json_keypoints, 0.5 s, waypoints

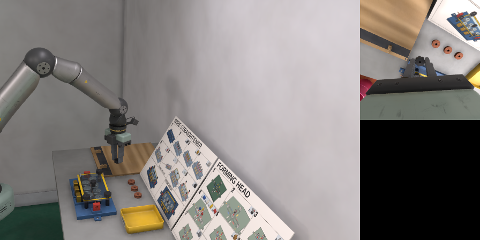R 420 -364 92, 0 0 -100, -38 -92 0, 26. Base. Camera -945 -993 807, 91 25 -33, 29 -96 7
{"arm": {"points": [419.6, -364.6, 212.0, 428.6, -343.1, 92.0, 411.0, -385.9, 92.0]}, "base": [0.0, 0.0, 0.000]}

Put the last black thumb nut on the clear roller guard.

{"arm": {"points": [330.5, -277.7, 213.0, 324.1, -262.0, 93.0, 336.3, -292.6, 92.9]}}
